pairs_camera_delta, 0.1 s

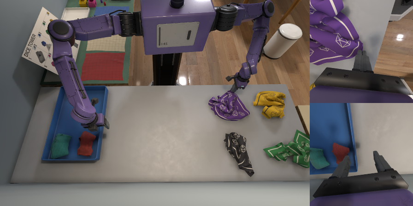R -283 123 846, 2 42 91, 99 -12 4, 70. L 521 -89 1084, 0 49 87, 6 -87 49, 2. Base. Camera 1757, -1 -42 -91

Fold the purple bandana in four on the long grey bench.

R: position x=+0 y=+0 z=+0 | L: position x=-1 y=-5 z=-26 rotation rx=+1.5 ry=+0.1 rz=-0.1 grip=-1 | base forward=+0 left=+0 turn_left=+0.0
